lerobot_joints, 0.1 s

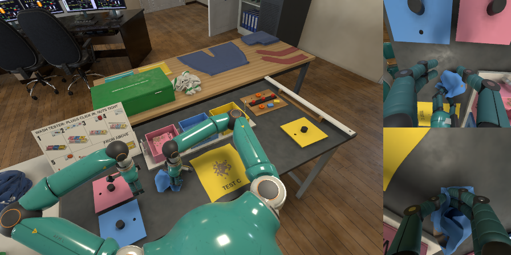R joints 123 46 -78 116 98 -86 -43, 401 -9 17, -1 1 -100, -76 65 1, 2, tips 0 -10 144, 12 10 145, -12 9 145. L joints 137 78 -81 126 -65 90 77, 398 165 121, 0 0 -100, 100 1 0, 35, tips 0 27 145, 12 -25 147, -12 -26 146. Torso joints 338. Base. Camera -85 67 850, 66 -24 -71, -42 -90 -9
{"right_j1.pos": 122.9, "right_j2.pos": 46.2, "right_j3.pos": -77.7, "right_j4.pos": 115.8, "right_j5.pos": 97.8, "right_j6.pos": -85.8, "right_j7.pos": -43.1, "right_grip.pos": 1, "right_thumb_x.pos": 0.0, "right_thumb_y.pos": -9.6, "right_thumb_z.pos": 143.5, "right_index_x.pos": 11.5, "right_index_y.pos": 9.6, "right_index_z.pos": 145.2, "right_middle_x.pos": -11.5, "right_middle_y.pos": 9.2, "right_middle_z.pos": 144.7, "left_j1.pos": 137.0, "left_j2.pos": 78.4, "left_j3.pos": -81.2, "left_j4.pos": 125.7, "left_j5.pos": -64.9, "left_j6.pos": 89.7, "left_j7.pos": 77.4, "left_grip.pos": 28, "left_thumb_x.pos": 0.0, "left_thumb_y.pos": 26.8, "left_thumb_z.pos": 145.1, "left_index_x.pos": 11.5, "left_index_y.pos": -25.4, "left_index_z.pos": 146.8, "left_middle_x.pos": -11.5, "left_middle_y.pos": -25.9, "left_middle_z.pos": 146.5, "t1.pos": 337.8, "forward.pos": 0.0, "left.pos": 0.0, "turn_left.pos": 0.0}

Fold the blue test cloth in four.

{"right_j1.pos": 123.2, "right_j2.pos": 46.3, "right_j3.pos": -77.5, "right_j4.pos": 115.7, "right_j5.pos": 98.3, "right_j6.pos": -86.3, "right_j7.pos": -43.2, "right_grip.pos": 0, "right_thumb_x.pos": 0.0, "right_thumb_y.pos": -2.6, "right_thumb_z.pos": 140.5, "right_index_x.pos": 11.5, "right_index_y.pos": 5.1, "right_index_z.pos": 143.8, "right_middle_x.pos": -11.5, "right_middle_y.pos": 4.6, "right_middle_z.pos": 143.5, "left_j1.pos": 137.0, "left_j2.pos": 78.4, "left_j3.pos": -81.2, "left_j4.pos": 125.7, "left_j5.pos": -64.9, "left_j6.pos": 89.7, "left_j7.pos": 77.5, "left_grip.pos": 28, "left_thumb_x.pos": 0.0, "left_thumb_y.pos": 26.7, "left_thumb_z.pos": 145.2, "left_index_x.pos": 11.5, "left_index_y.pos": -25.3, "left_index_z.pos": 146.8, "left_middle_x.pos": -11.5, "left_middle_y.pos": -26.0, "left_middle_z.pos": 146.4, "t1.pos": 337.7, "forward.pos": 0.0, "left.pos": 0.0, "turn_left.pos": 0.0}
